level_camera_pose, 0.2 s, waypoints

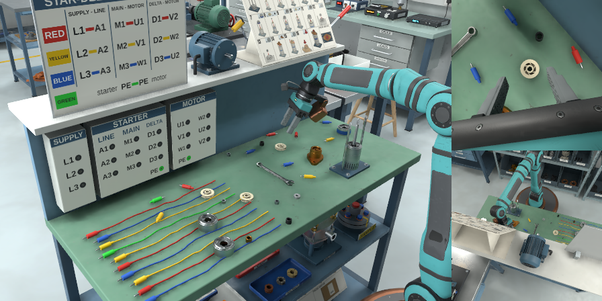R 247 717 1493, -41 91 -8, -19 0 98, 62. Base. Camera 811, 1 48 87, 100 -2 0
R562679623459591492481500598062 B500500500

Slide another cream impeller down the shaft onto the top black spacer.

R558689623458591492481500598062 B500501500
